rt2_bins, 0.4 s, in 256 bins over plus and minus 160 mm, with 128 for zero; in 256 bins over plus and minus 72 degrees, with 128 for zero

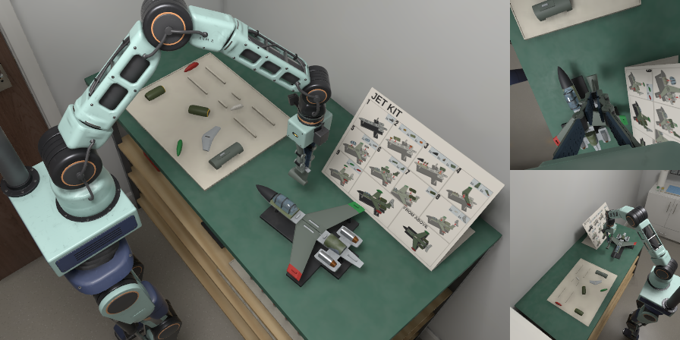R 531 -212 168, 0 1 -100, 100 5 0, 10. Base. Camera -74 -754 1203, 38 47 -80, 78 -62 0

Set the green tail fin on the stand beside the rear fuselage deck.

0 113 39 133 128 128 133 240 128 128 128
